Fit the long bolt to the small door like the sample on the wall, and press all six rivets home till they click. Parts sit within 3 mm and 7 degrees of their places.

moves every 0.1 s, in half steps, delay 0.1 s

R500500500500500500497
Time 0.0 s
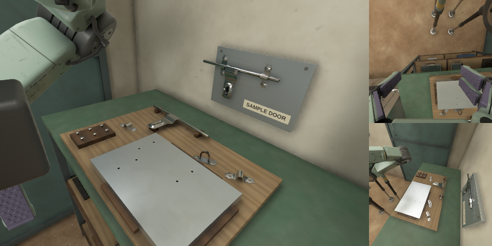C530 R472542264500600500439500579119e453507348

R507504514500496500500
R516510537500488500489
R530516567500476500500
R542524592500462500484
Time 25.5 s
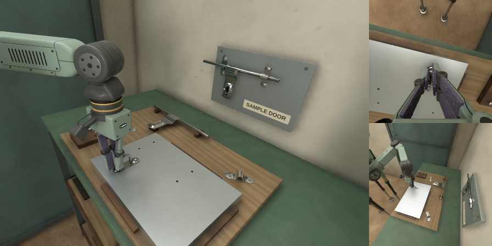C530 R460584347501600500417500556006e370524355

R496502505
R497504507
hold
R501502504
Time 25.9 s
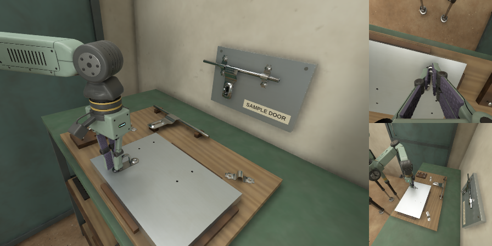C530 R460584348500600500417500556006e370525354

R503502505
R505502504
hold
R503502500
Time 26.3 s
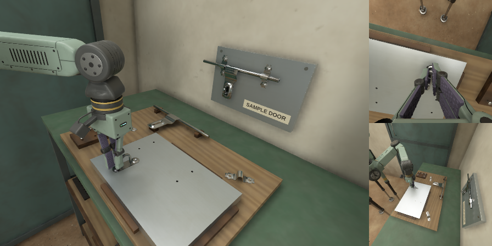C530 R460584348500600500417500555006e370525355

R504504499
R504502499
R505502497
hold
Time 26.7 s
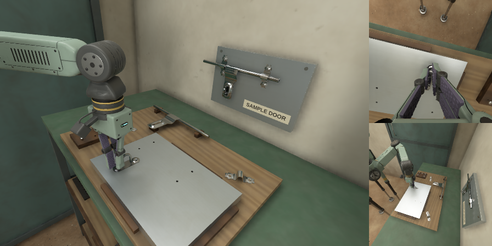C530 R461584348500600500417500555006e371524355

R503502498
R504502495
R503504493
R503502493
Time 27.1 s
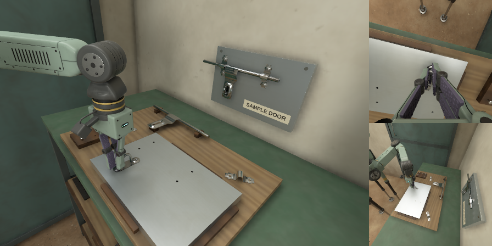C530 R461584348500600501417499555006e371524355

hold
R500502497
R498502501
hold
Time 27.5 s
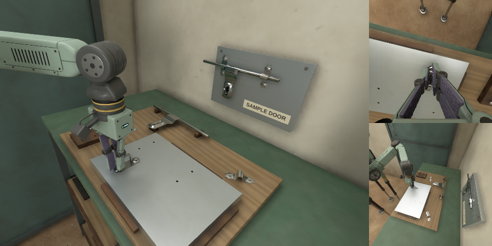C530 R461584347500600500417500555006e371524355

R498504501
hold
R500502500
hold
R497502500
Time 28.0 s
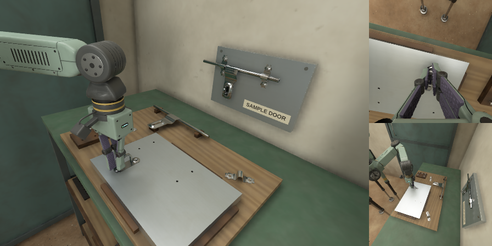C530 R461584347500600500417500556006e371525355

R496504498
R497502495
R495502496
R496504498
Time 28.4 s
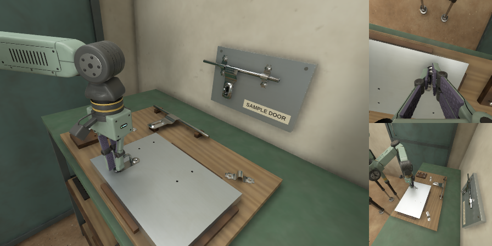C530 R461584347500600500417500555006e371524355

hold
R494502499
hold
R497504502
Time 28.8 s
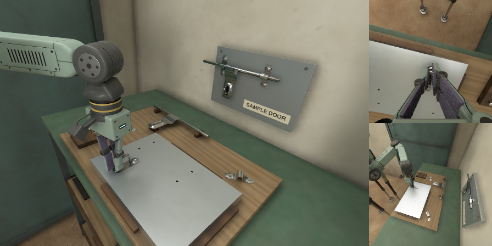C530 R460584347500600500417500556006e370525355

R498504504
R496502505
hold
R499502506
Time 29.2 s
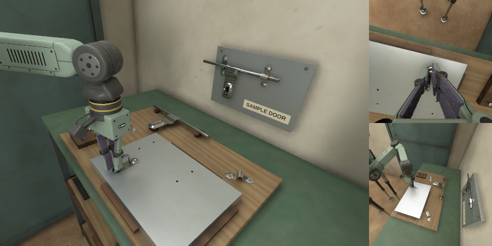C530 R460584347500600500417500556006e370525354

R500502507
hold
R501504502
R503502500
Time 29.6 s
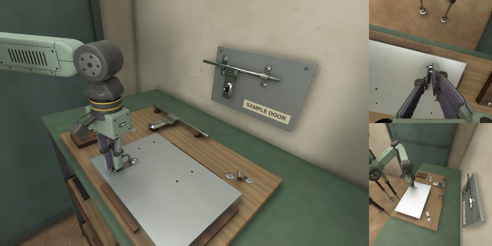C530 R460584348500600500417500555006e370525354

R504502502
R504504502
R504504502
R504502502
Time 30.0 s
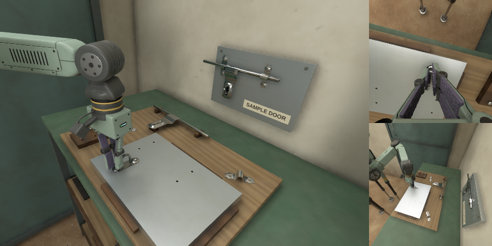C530 R460584348500600500417500555006e370525355

R506502501
hold
R503502500
R502502499
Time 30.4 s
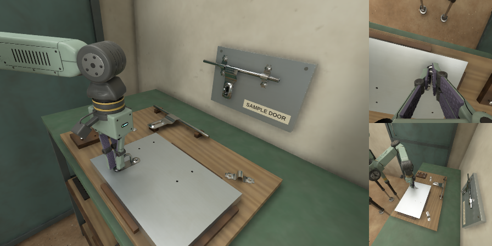C530 R461584348500600500417500555006e371525355

hold
R502502499500502500500
R502504499
hold
hold
